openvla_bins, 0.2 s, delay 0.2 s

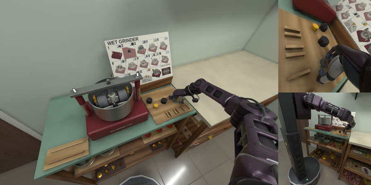R 247 61 726, 0 69 72, -89 -33 32, 26, tips 13 13 91, 13 66 92, 5 36 62, -8 34 55, -18 32 50. Base. Head -8 46. Camera 1394, 0 -69 -72

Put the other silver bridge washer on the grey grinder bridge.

128 128 128 128 128 128 69 128 132 127 128 123 128 128 128 128 128 128 128 128 128 128 128 128 128 128 128
